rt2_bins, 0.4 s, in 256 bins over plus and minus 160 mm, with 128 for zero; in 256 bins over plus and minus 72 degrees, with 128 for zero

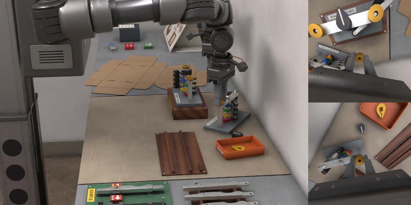R 559 -41 111, 0 0 -100, -60 -80 0, 26. L 565 171 137, 0 0 -100, 45 90 0, 25. Base. Camera 269 -1597 730, 4 93 -37, 100 -5 -2

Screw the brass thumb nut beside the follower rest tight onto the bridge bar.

0 128 128 128 128 128 47 218 128 128 128 128 128 128 219 128 128 128
